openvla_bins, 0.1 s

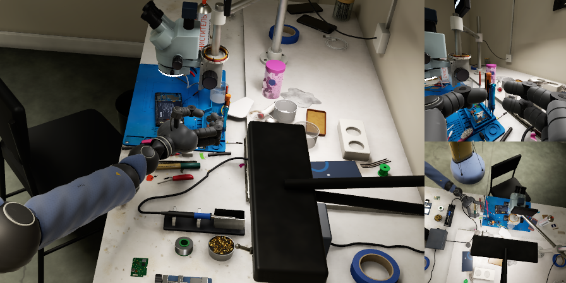R -10 -70 1660, 60 -44 67, 79 46 -42, 24, tips 0 -24 158, 15 22 160, -15 22 161. Camera 1888, 8 -78 -62

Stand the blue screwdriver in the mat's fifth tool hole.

done
